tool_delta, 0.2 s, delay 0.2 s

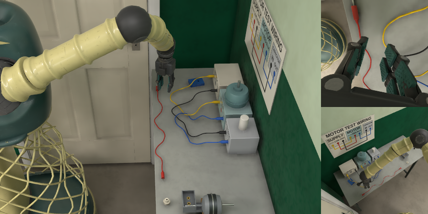R 25 1233 1450, 1 100 0, 94 -1 -35, 36. Camera 1323, 0 69 73, 100 0 0

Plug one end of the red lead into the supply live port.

R533456529500501459500
